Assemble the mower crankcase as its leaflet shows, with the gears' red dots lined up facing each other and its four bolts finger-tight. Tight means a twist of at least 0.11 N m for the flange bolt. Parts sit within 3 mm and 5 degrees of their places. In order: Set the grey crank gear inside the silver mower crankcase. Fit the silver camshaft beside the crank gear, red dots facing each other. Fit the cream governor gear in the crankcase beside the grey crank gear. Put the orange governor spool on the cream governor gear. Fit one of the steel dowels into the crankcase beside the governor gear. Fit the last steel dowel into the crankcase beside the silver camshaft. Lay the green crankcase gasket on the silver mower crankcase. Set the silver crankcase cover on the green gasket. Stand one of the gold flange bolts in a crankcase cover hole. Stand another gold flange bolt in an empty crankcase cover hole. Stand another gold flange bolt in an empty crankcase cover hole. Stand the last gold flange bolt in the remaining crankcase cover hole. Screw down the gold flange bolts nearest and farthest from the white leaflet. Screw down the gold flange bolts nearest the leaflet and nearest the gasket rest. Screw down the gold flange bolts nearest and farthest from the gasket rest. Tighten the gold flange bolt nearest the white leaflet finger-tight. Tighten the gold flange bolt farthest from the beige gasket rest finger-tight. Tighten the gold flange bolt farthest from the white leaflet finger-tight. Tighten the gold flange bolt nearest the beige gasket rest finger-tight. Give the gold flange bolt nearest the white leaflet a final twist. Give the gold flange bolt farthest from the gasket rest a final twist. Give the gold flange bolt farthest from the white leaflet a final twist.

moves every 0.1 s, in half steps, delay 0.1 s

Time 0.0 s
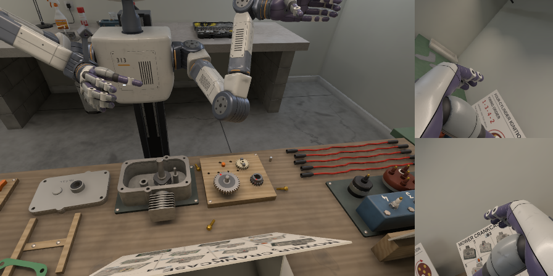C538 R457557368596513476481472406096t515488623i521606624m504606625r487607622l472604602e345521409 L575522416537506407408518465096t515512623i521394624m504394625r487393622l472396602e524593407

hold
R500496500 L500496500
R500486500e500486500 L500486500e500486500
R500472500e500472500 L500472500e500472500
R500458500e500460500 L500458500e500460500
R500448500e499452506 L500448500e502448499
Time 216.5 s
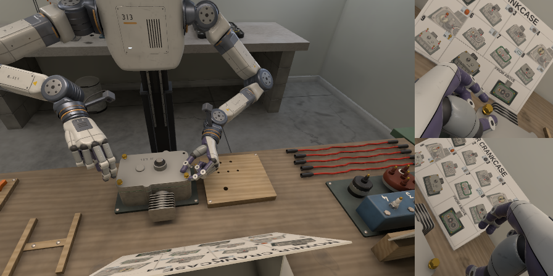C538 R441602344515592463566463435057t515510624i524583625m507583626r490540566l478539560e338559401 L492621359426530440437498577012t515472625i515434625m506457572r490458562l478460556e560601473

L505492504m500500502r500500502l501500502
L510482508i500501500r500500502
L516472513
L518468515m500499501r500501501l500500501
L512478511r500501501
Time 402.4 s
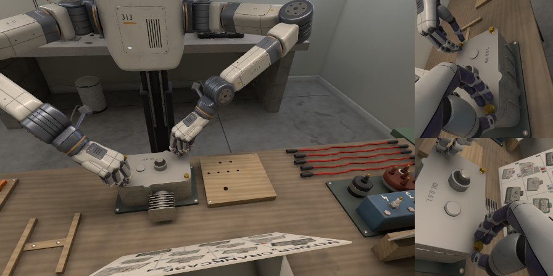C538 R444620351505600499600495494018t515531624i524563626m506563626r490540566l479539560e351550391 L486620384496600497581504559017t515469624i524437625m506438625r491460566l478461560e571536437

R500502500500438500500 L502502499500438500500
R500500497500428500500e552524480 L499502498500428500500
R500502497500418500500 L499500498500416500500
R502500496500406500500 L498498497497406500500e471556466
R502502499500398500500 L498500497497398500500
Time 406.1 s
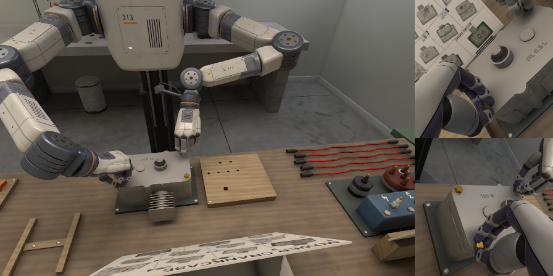C538 R444621350503600502571497571003t514538624i523555624m506556624r490541557l478541551e370557385 L486621385499600495525505597000t517460622i523446624m506447623r491460558l478460553e571551438

R500512503502564499500 L500508493501586502500m500499500r499499499l500499499e514440512
R501512502502552499500t501506498 L500508493500568503500i500501500l500499499
R503512500502544499500t501505499r499501500 L501508494500560503500t499496499m501501500r500499499
R501512502502540499500 L501508494500554500500r500499499
R501512502502536499500t501504499i499500500l501500501 L500508493500548500500i499502500r500499499e478452472
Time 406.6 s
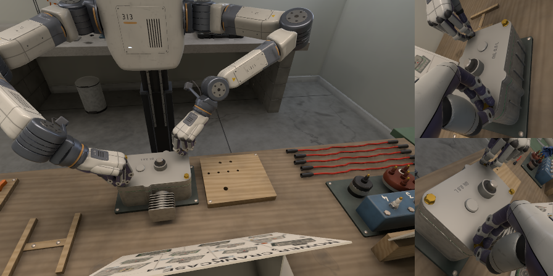C538 R444621351504600500595496530001t514539623i524554624m506555624r490543556l477542551e357555389 L487621385496600497579505561000t516460623i524446624m506446624r490458557l477458551e570534436

R503512500500534500500i499501500r500499501l501499501 L500508493500542500500t500496499r499499499e492502489
R504512502501532502500t502502500r500499502l501499502 L500508493500540500500e507540503
R504512502501532502500t502501500i500501500m500500501r500499503l501499502 L501508494500542500500e510560508
R503512500501540502500t502504499i500499500m500499500 L501508494500552500500t499496499e504568502
R502512499500552500500e485466503 L501510494500570500500t499497499r500500501l501500501
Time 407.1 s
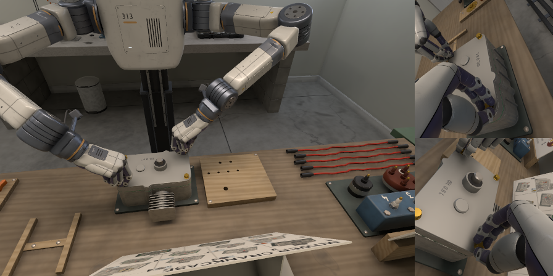C538 R444621351503600499600497501004t514537624i523555624m506556624r490542559l478541553e352552390 L487620384496600498596505528000t517460623i524445625m506447624r490457556l477458551e570542436

R500512500502552499500i500499500e485454503 L498510494501586502500t499498500i499502499r500500502
R500512500502532499500r500500499e497472500 L497510495501594502500l501501501
Rt501505499i499500500m500499500e502496499 L498510497502598499500r500500502l501501501
L498510497502602499500t499497499
Rt502504499m501501500r500500501l501500501 L499512498502602499500l501500501
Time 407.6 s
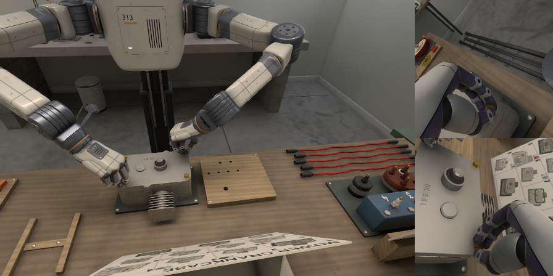C538 R444621351503600499596496473003t514536624i523555625m506555624r490542559l478541554e350545391 L487620383495600502589505454001t517462624i524444625m506447624r490458558l477459553e559549423

Rt502503499 L499512498502602499500t499498500m500499501r500501501
Ri500501500r500499502l501499502 L499510498500588497500t499496499m500500501e430500449
Rr500499502 L499510498500552497500t500494498i499504499m500501500r500500499
Rt502507499i500499500m500499500 L502510499500518497500t500495498i499503499l501500499
Rt502509498i500497500m500498500r499501499l501501498 Lt499497499m500500499
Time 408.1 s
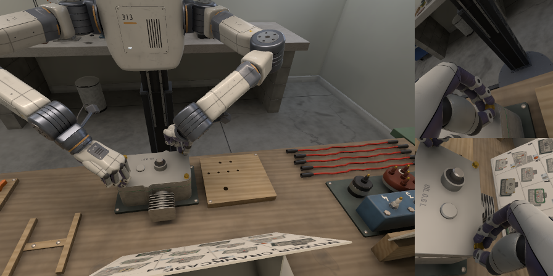C538 R444621351504600499596496474005t514536624i523556625m506556624r490541561l478540556e350546391 L486620383497600505542505409001t517462623i524445625m506447624r490458559l478459553e546550413

Rm500498499r500500497 Lm500499500l501500500
Rt502507498i500498499r500500497 Lt499495499i499503499m501500500
Rt502505499i499500500m500501500r500500499 L502508499t500498500i500501500m500497501r500501502l501501502
Rt502500500i500504500m500504501r500500503l501499502 L502506499t500502500i500498500r500501503l500501503
R503508500t501495500i500507500m500507501r500499506l500499505 L502504499t499507500i500493500m500491500r500501504l500501503
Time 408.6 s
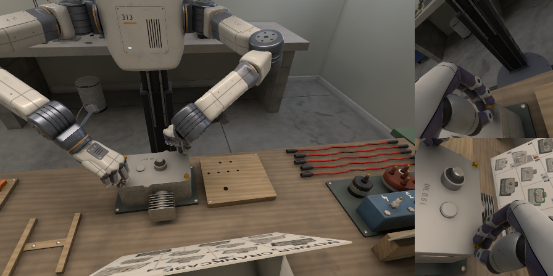C538 R444621351503600498596496473002t514538624i524554625m506554624r490541559l478541554e350545391 L486620383498600505542505409001t516462624i524444625m506447624r490458559l478460554e546550413

R503504500t501494501i500508501m500507501r500499506 L502500499t499505500m500492501r500501504l501500503
R501500502t501495500m500506501l500499504 L503498498500498500500
R500496500i500504501 L503498498500492500500r500500503l501500502
R499496498500488500500 L502498499500474500500m501499500
R500496497500462500500e504546502 L500500500500452500500t500501500l500501502
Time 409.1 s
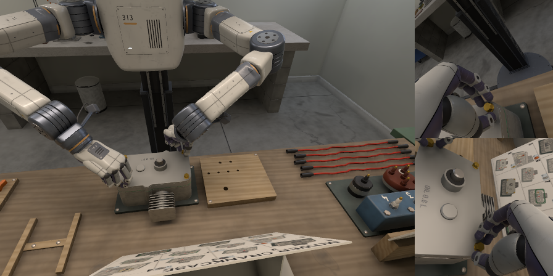C538 R444620351503600499596497474017t515531624i524563625m506563625r490540566l478539560e350546391 L487620383498600505545505411015t516468624i524438625m506438625r490460565l479460558e548550414

R499500498500440500500e516572501 L501500502500434500500r500500501
R500502500500424500500 L503500500500422500500
R502500499500412500500 L503500500498410501500
R502500499500402500500 L502502503498400501500e574486570
R503500498500400500500e597510468 L502500503498396501500
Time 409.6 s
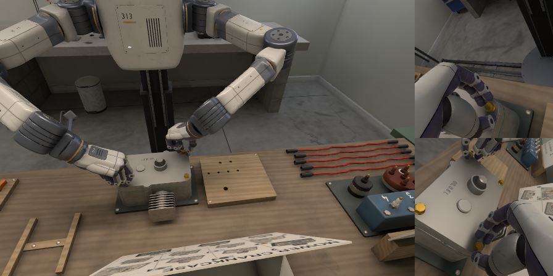C538 R444620351503600501594497533018t515531624i524563625m506563625r490540566l478539560e361559388 L487620383496600502590505456016t516469624i524437625m507437625r490460566l478461560e563549427

R503500498500406500500 L502498503500404500500
R500498497500420500500 L500496503498416501500
R499500498501428502500 L498502501498424501500e522454528
R500500497500438503500e580484488 L498500501498436501500
R502500499498446501500 L498498501500446500500
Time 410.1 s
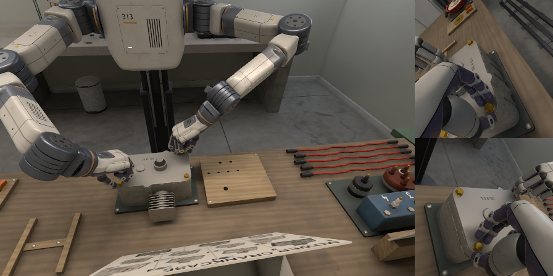C538 R444620351503600504548495588018t515531624i524563625m506563625r490540566l478539560e383558383 L487620384496600498595505531016t516469624i524437625m507437625r490460566l478461560e571539436

R500502497498454501500 L498500504500452500500e501482504
R500498497498456501500 L497498502501454502500
R500500500500460503500 L498502501501450502500
R501500502500476503500e529490499 L500500500500442500500
R500504500 L500502500499432498500
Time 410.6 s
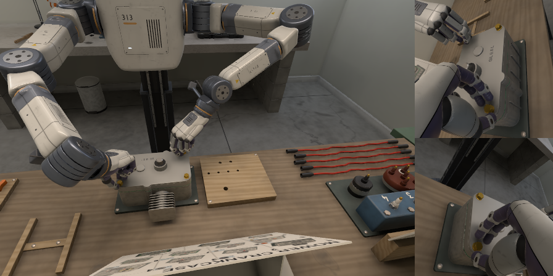C538 R444620351501600504511496599018t515531624i524563625m506563625r490540566l478539560e395557383 L487620384496600498573504568016t516469624i524437625m507437625r490460566l478461560e573542439

R499506498 L499500498497420500500
R499512498 L496500498497408500500
R499514498 L496498498500400500500e456558451
L496500498500396500500
R499512498 L498502497499396498500e422548423
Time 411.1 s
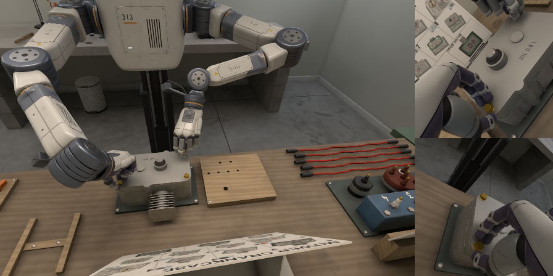C538 R444621351500600504510496599017t515531624i524563625m506563625r490540566l478539560e396557383 L486620384499600495506505600016t516469624i524437625m507437625r490460566l478461560e566557432

L498504497500396497500
L498502497500414497500
L497504500503452498500e453522467
Ri500499500 L499506498
L500510497
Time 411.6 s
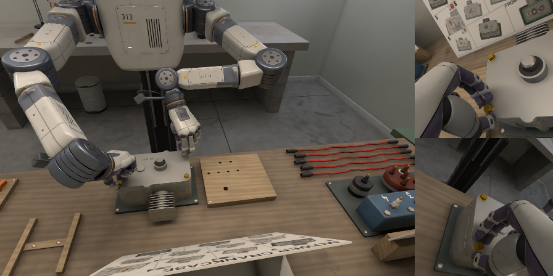C538 R444621351500600504510496599017t515531624i524563625m506563625r490540566l478539560e396557383 L486620384502600496443505582016t516469624i524437625m507437625r490460566l478461560e552565421

L502512499
L500508497500500500500
Lt500499500m500501500
L500506497t500494499i499502500m499503500r500500498l501499498
Lt499500500i499500500m499500500r499500500l501500500
Lt500496499i499502499m500502499r500500499l501500499
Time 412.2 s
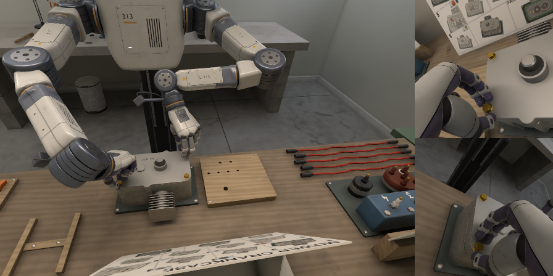C538 R444621351500600504510496599017t515531624i524562625m506563625r490540566l478539560e396557383 L486621384503600495443505582014t515467623i523438625m506439625r490460565l478461559e552566421

Lt501494499i500503499m500502499r500500497l501500497
Ll501500497
Rt500504500i500497500m501496500 Lt501496499r500500497
R499512496 Lt501496499m500502500r500500497l501499498
R499514496499502498500t500504500i500496500m500496500 L501506494500502500500t501496499i500501500l501499498
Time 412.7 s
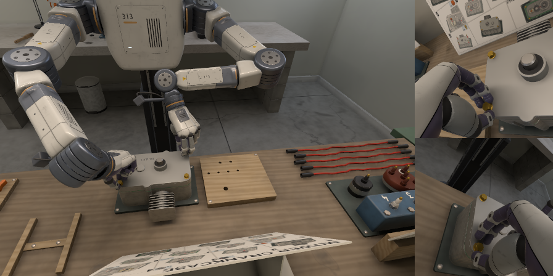C538 R444621351500600504510496599013t515532624i524561625m507560625r490540566l478539560e396557383 L486621385503600496443505582009t515464623i523441624m506441624r491460561l479461556e552566421

R499514496499504498500t500502500i500498500m500499500 Lr500500497l500500498
Rt500504499m500499500l501501499 L501506494500504500500i500501500m500501500r499500497l500500498
R499514496498504501500t501509497i499497499m500497499r500500497l501500497 Lt501496499i499502500m500502500l500500498
R499514496498506501500l501501497 L501504494500504500500r500499498l500499498
R500514497500508500500t501507498r500500497 L501504494500508500500t501495499
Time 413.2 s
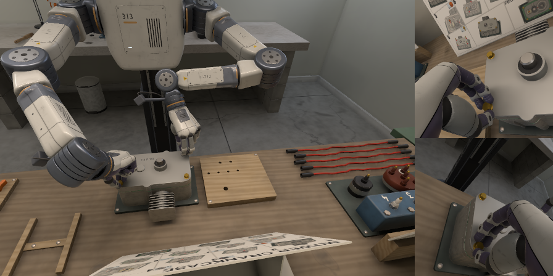C538 R444621350501600503513497599005t515537623i523557624m506557624r491540564l479539557e395557383 L486621384502600496446505584006t514464623i523442624m506443624r490460558l478460553e553565422

R500514500500510500500i500499500r500500497l501501497 L501506494500512500500l500499499
R498514501501518502500r500500497 L500506497500518500500i500501500r499499499l500499499
R497514500501530502500r500500497 L502506496499530498500t501494499i500502500m501501500
R497514500502548499500r499500497l500500498 L502506496500558500500r499499499l501499499e549468534
R497514500500566500500l500500498 L502506496502584499500r500498499
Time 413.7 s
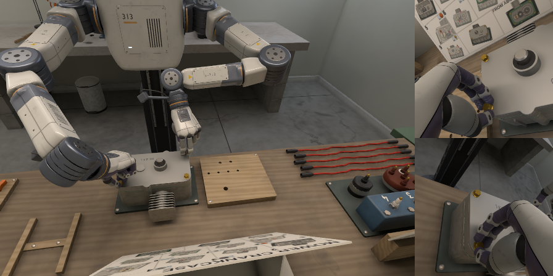C538 R444621350501600503534497594004t514538623i523557624m506556624r491539559l479540554e388558383 L486621384502600495468505595004t514462623i523444624m506444624r490458556l477459551e559561426

R496514501500574500500r500501498e408506508 L502506496502598499500t501495499i500502500m500502500
R497514502502576499500l500501498 L502506496500602500500m500502499
R497514502502576499500r500501499 L504508495501600502500t501495499e549448556
R498514501502574499500r499501499 L504508495501598502500i499502499m500502499e532438536
R498514501502562499500r499501499l500501499 L501508494500584503500e512436511
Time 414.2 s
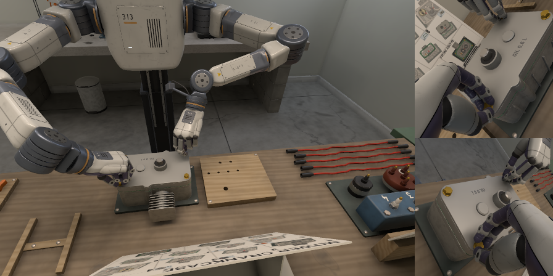C538 R444621350503600501584497555003t515538623i523556624m506556624r490541557l478541552e366558386 L487621385499600496551504586000t516460623i524445625m506445624r490457556l478458551e572548439

R500514503502550499500 L499508496500568503500t500496499
R501514502503544500500r500502499 L499508496501560502500
R501514502503540500500 L500508493500552500500e477440470
R500514503500538500500 L499506491500546500500e481470477
R500514503500534500500 L497508492500544500500e498516494
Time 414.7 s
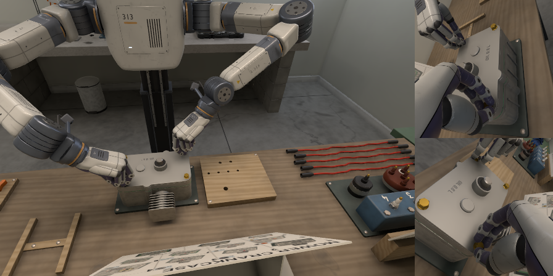C538 R444621351504600500598496519004t514537623i523557624m506557624r490543556l477542551e356556390 L487621385496600498586504550000t518459623i524445624m505447623r490457556l478458551e570533436

R500514503502532499500 L498508494500544500500e508550504
R501514502503534500500 L498508494500546500500e504566502
R501514502501546502500 L500508493500560500500e497568495
R500514503501558502500 L498510494501578502500e481560477
R498514501502564499500 L497508495501586502500
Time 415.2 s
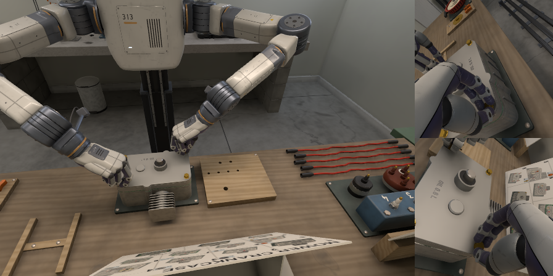C538 R444621351503600498599497483005t515537623i523556624m506557624r490543556l477542551e350550391 L487620384496600499600504505000t516460623i524444624m505446624r490457556l478458551e569546434

R501514502502562499500e491484504 L497508495501584502500
R501514502502554499500e490512507 L497510495502584499500
R502514503502534499500e493518505 L496510498502590499500
R501514502e497512502 L496510498502598499500
Re504510499 L496510498502602499500
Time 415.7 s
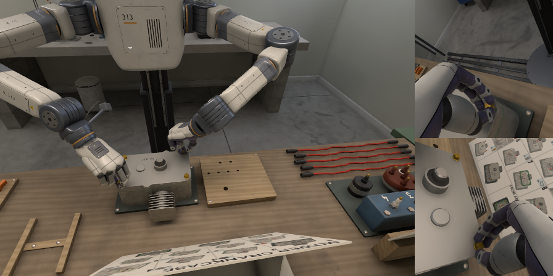C538 R444621351503600497586496449005t511536623i523557624m506557624r490543556l477542551e348549392 L487620383495600503575505434000t517460623i524444624m505446624r490457556l478458551e556551420

L496510498500590497500
L497508500500554497500
Ri500499500 L500508500502522499500
L501508502502504499500
Rt504506499
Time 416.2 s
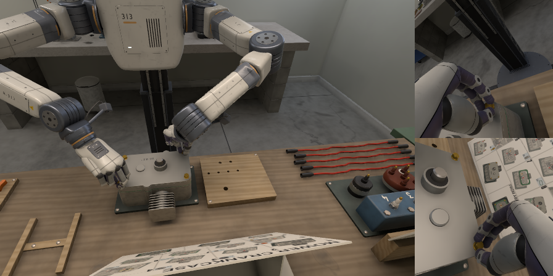C538 R444621351503600497586496449005t511536623i523556624m506556624r490543556l477542551e348550393 L487620383497600504541505409000t517460623i524444625m506446623r490457556l478458551e546551413

hold
Lt499498500i500501500m500498501r500501502l501501502
Rt504502500i500502501m500501500r500499503l501499503 L500506500t499501501i500499501r500502504l501502504
R502510503t504496501i500505501m500505501r499499506l501499504 L500502500t499507501i500494501m500493501r500501505
R501504502t504494501i500506501m500506501r499500507l502497506 L502500499m501493501r500501505l501501504
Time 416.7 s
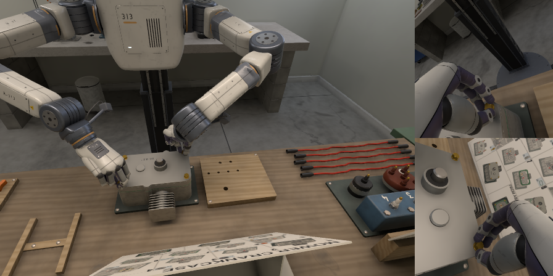C538 R444621351503600497586496449008t511535624i523558625m506558624r490542559l478541553e348549393 L486620383498600504542505409006t516464624i524441625m505444624r490458559l478460554e546551413

R501500502i500505501r500499506l501499505 L502498499500498500500r500501504l501501504
R501496502r500499504l501499504 L502498499500492500500t500503500m501497501r500501504
R501496502500492500500r500498503l501500503e505488497 L502498499500482500500t500502500l501500503
R500496500500470500500e508482494 L502500499500466500500m500499500r500500502
R499498498500450500500r500500501 L501500502500452500500
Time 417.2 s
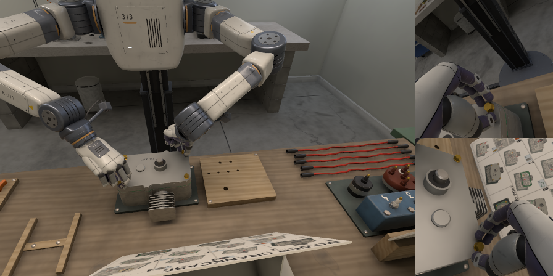C538 R444620351503600498590497457017t515530624i523563626m506563625r490540566l479539560e348547392 L487620383497600504553505415016t515468624i524438626m506438625r491459565l479461559e549551415

R499500498500442500500e514508492 L501500502500446500500
R500500497500434500500 L503500500500440500500r500500501e548496537
R500500497500424500500 L502500499500434500500
R500500500502416499500 L501500502498426501500
R503500500502404499500e570530475 L501500502498416501500e560488561
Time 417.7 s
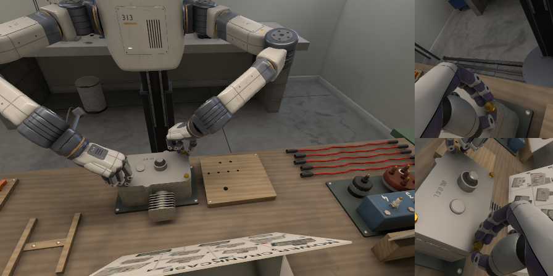C538 R444620351503600500599497515017t515531624i523563626m506563625r490540566l479539560e354554390 L487620383496600502589504455016t515469624i524438626m506438625r491459566l479461559e561550425

R502500499500394500500 L502500503498406501500
R503500498500398500500 L502500503500408503500e545472554
R502502499500408500500 L500500503500418503500
R500502497498420501500 L500500500498428501500
R499502498500432503500 L498500501500438500500e505438507
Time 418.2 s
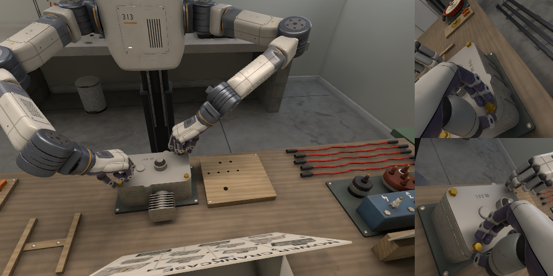C538 R444620351504600503556495583017t515531624i523563626m506563625r490540566l479539560e378557384 L487620384495600499596505527016t515469624i524438626m506438625r491459566l479461559e571543437

R499500498500442503500 L498500501500448500500
R500500497500448503500 L498498501500454500500e494450495
R500502497500450503500 L498502504500456500500
R502502499498458501500e549490497 L498500504500454500500
R500502500498474501500 L500502503500440500500
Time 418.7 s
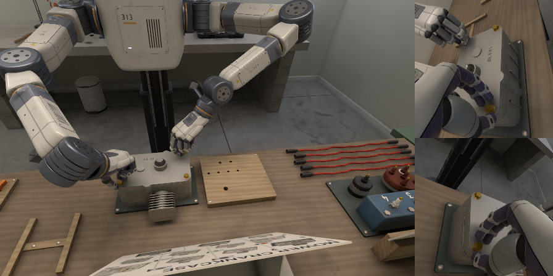C538 R444620350501600504514496599017t515531624i523563626m506563625r490540566l479539560e394556382 L486620384496600497577504564016t515469624i524438626m506438625r491459566l479461559e571537438

L500500500500428500500
R497506500 L499500498500416500500e495566496
R499516498 L498498497499408498500
R500518500 L497500495497400500500e453556447
L498502497497394500500
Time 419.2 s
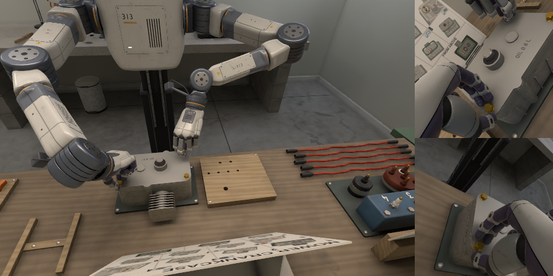C538 R444621351501600504510496599017t515531624i523563625m506562625r490540566l479539560e396556383 L486620384499600495514505599016t515469624i524438626m506438625r491460566l479461559e569553435

L498502497500394500500e422548423
R499514496 L497502495502396499500
L497502495502416496500
L499506498502456496500
L502508499
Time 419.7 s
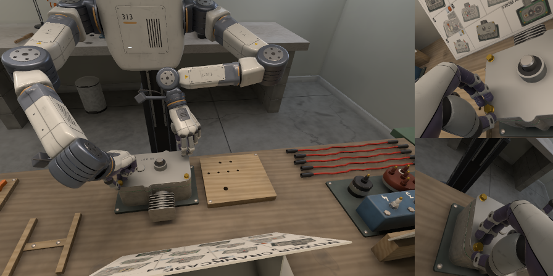C538 R444621351501600505509495599017t515530624i524563625m506562625r490540566l479539560e396556383 L486620384502600495444505583016t515469624i524438626m506438625r491460566l479461559e552564421

L502510499
L500510497
hold
hold
hold
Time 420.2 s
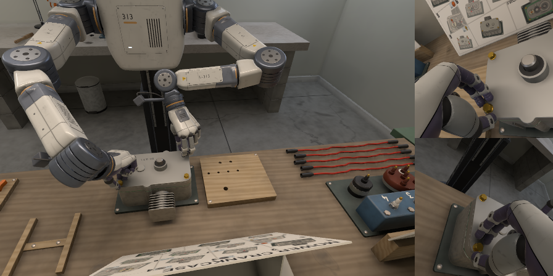C538 R444621351501600504510496599018t515530625i524563625m506562625r490540566l479539560e396556383 L486621384503600495444506582016t515469624i524438625m506438625r491460566l479461559e552564421

hold
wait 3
Rt500506500i500495500m500496500 Lt500496500i500505500m500505500
R499514496498502501500
R499514496498504501500i500495500m500496500 L500506497500502500500t500496500i500505500m500505500
R499516496t500504499i500498500m500499500r500500499 Lt500499500i500502500m500501500
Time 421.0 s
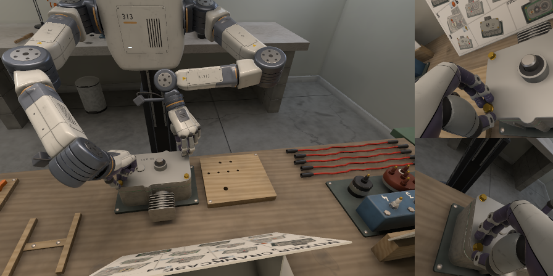C538 R444621351500600504510496599011t515534625i524560625m506559625r490540566l479539560e396556383 L486621384503600495444506582010t515466624i524441626m506441625r491460566l479461559e552564421

R499516496499504498500t501509497i499497499m500497499r500500498l500500498 L500508497503504500500t500495499i499503499m500502499r499500499l500500499
R500516497499506498500t501511497i499496499m500496499r500500497l501500497 L499508496503506500500t501490497i499505498m500504498r499500497l500500497
R499516498500508500500r500500497 L500506497500508500500
R500514500500510500500r500500497l501501497 L500506497500510500500r500500497
R500514500500516500500i500498499m500498499r500500497 L501506494500518500500r500500497l501499498e515486507
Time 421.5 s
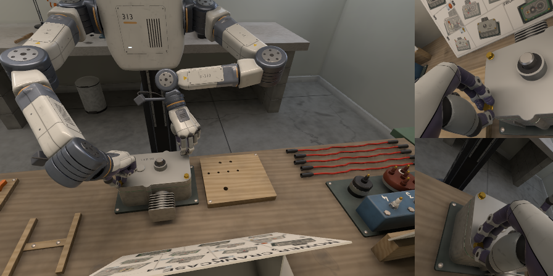C538 R444621350501600504515496599003t516538624i523556625m506556625r490540563l479539557e394556383 L486621385503600495448505585002t514463623i524446624m506445624r490460564l478461557e553564422

R498514501500528500500m500498499r500500497l500500498 L501506494500530500500l501499498
R498516501501546502500t499507498r500500497l500500498 L503506493500556500500r500500497l501499498
R500514503503564500500r500500497l500500498 L504506495500582500500r500500497l500499498e565460555
R500514503502574499500i499498500r500501497l501501498 L504506495500596500500l500499498
R501514504502576499500l501501498e407504514 L504506495500600500500r500499497l500499498
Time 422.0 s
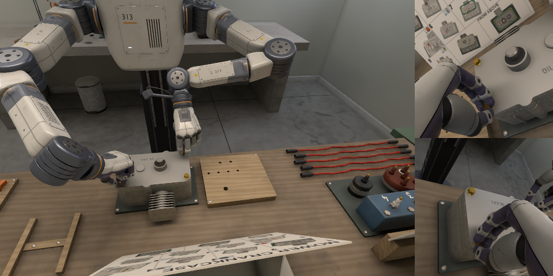C538 R444621350502600503550497587000t516540623i524555624m506554624r490540559l478540554e379558383 L486621385501600495491505599000t516461623i524446624m506446624r490460559l478459554e565555431

R501514504502576499500l500501498 L505506494500602500500t500496499l500499498
R502514503503574500500r499501499 L503508493500600500500e531436534
R502514503502562499500t501505499l500501499 L500508493498584501500r500499499
R501514502502552499500t502504499i500501500r499502499 L500506493500570503500l501500499
R501514502502546499500t502503499m501500500r500501500l501500501 L499506496500560503500r499499499
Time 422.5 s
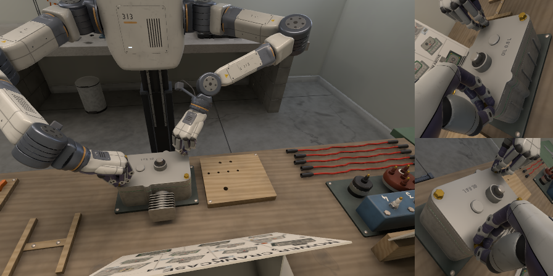C538 R444621350503600501588497547000t514539623i523554624m506555624r490542557l477541552e363557387 L487621385498600496561504579000t518460622i524447624m506447623r490459557l477458552e572543439

R501514502502542499500t502502499r500500502l501499502 L499506496501554502500r499499499
R502514503500534500500t501504499e472490510 L500506493500546500500e471446469
R500514503500530500500t502507498i499498500m500499500 L499506491499538498500
R500514503501528502500t502509498m499498500r500500499l501500499 L497506492498536501500r500499500
R500514503503528500500r500501498l501501498 L498506494498536501500e514562510
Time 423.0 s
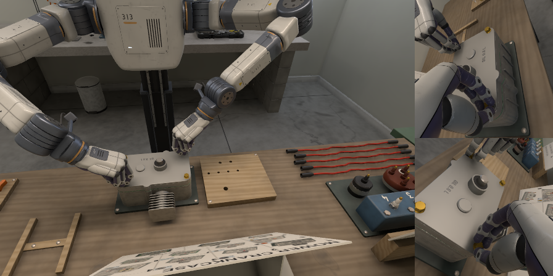C538 R444621351504600499599496514003t513538623i523555625m506555624r490542559l478541553e354554390 L487621384496600498590504544000t518460623i524446624m506447623r490457556l477458551e568532434

R501516502503530500500m500498499 L498508494500540500500
R501516502501544502500t503506498 L499510496502558499500e499570496
R501516504500556500500t503503499i500499500m501501500e485464503 L499508496502578499500e480570475
R501514504502544499500t503502500i500501500m500502501r500499501l501499502e488464504 L499508496501592502500e466552458
Rt504502500m500503501r500499503l501499503 L497508495501598502500e445534439
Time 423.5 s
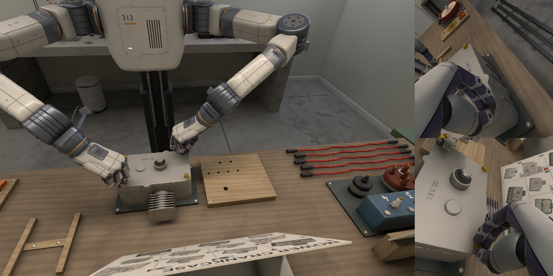C538 R444621350503600498597496478001t512538623i523555625m506553624r490543557l478542551e350547391 L487620384496600500600504495000t516461623i524445624m506446624r490457556l478458551e567547431

Rt503502500r500499504l501499503 L496512498502602499500e432524431
Rl501499502 L496514498502602499500e423518429
Rt502505499i500499500m500499500 L499516496502602499500e422508435
Rt502508498i499497500m500498500r499500499l501500500 L502516496502598499500e421506440
Rt502510497i499497499m500497499r499500497l500501498 L502516496500568497500
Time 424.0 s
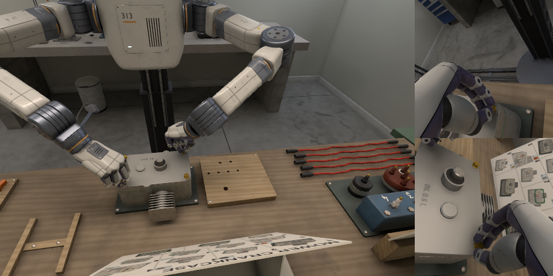C538 R444621351504600498596496474004t514536624i524556625m506555624r490541561l478540555e350546391 L486620384496600503560505421000t516457622i523446624m506446623r490457556l478458551e549549415

Rt502508498m500498499 L500516497500532497500
Rt502505499i500499500m501500500r500501498l500501498 L503516498
Rt502503499i500500501
Rt502502500m501501501r500500501l501500501
Ri500501500l501499502
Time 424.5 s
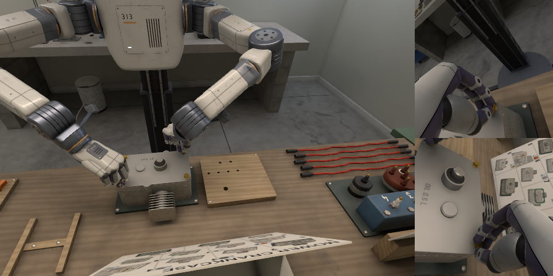C538 R444621351504600498596496474002t513537624i523555625m506554624r490542558l478541553e350546391 L486619383497600504542505409000t516457621i523446624m506446623r490457556l478458551e546549413

Rt502501500i500502500m500503500r500499503l501499503 L504514499t500503501i500499500m500498501r500501502l501501502
R503514500t502497500i500505500m500506500r500499505l501499504 L504510499t499508502i500495501m500494502r500501505l501503505
R503508500t502494500i500507500m500507500r500499506l501499504 L504508499t499512503i500491502m500491502r500503509l501502505
R502502499m500506501r500499505l501499504 L503506498l501502506
R500498500t501497500i500505501 L503506498502494499500r500501505l501500505
